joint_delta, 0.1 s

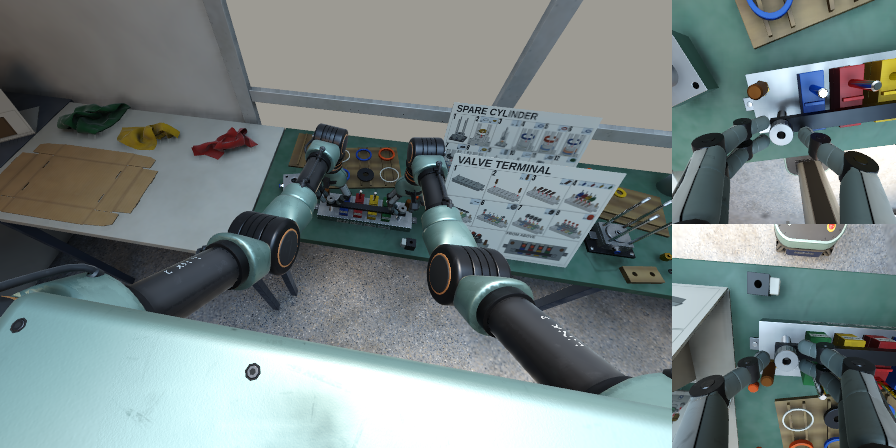R joints 41 -13 46 -10 -87 -88, 611 -116 93, 0 0 -100, -12 99 0, 30, tips 0 -24 145, 12 23 147, -12 24 147. L joints 41 -13 44 -10 -87 88, 611 108 94, 0 0 -100, -20 -98 0, 31, tips 0 24 145, 12 -24 147, -12 -23 146. Torso joints 893. Base. Camera 122 11 788, 50 8 -86, 17 -99 0

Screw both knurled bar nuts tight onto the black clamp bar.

R505500492502503211491t500504500i500494500m500496500 L505500491502503791491t500496500i500504500m500505500 B500500500
